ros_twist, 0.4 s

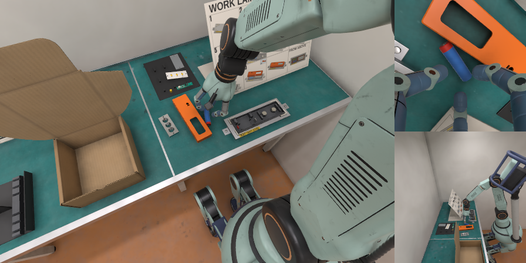R 356 2 51, 7 19 -98, 98 17 10, 35, tips 0 -26 147, 22 13 146, -22 13 147. Base. Head -25 63. Camera 64 184 547, 41 -19 -89, -42 -91 0

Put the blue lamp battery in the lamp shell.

twist: {linear: {x: 0.004, y: 0.003, z: -0.017}, angular: {x: 0.00, y: 0.00, z: 0.03}}
gripper: {position: 0.035}
thumb: {thumb_x: 0.000, thumb_y: 0.000, thumb_z: 0.000}
index: {index_x: 0.000, index_y: 0.000, index_z: 0.000}
middle: {middle_x: 0.000, middle_y: 0.000, middle_z: 0.000}
cmd_vel: {linear: {x: 0.000, y: 0.000}, angular: {z: 0.000}}
head: {pan: 0.00, tilt: 0.00}
